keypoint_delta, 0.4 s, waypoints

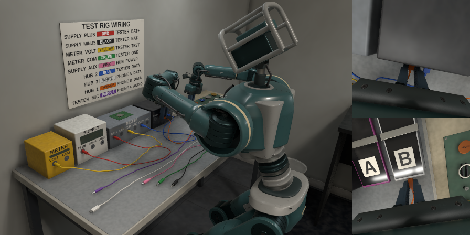R 101 549 1545, -15 98 10, 59 1 81, 11. L -40 550 1350, -13 98 12, 59 -1 80, 15. Base. Camera 611, 2 38 92, 100 -4 0

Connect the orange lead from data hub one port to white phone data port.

R500500500491500488509500512 L499499499508501512492501487 B499500500
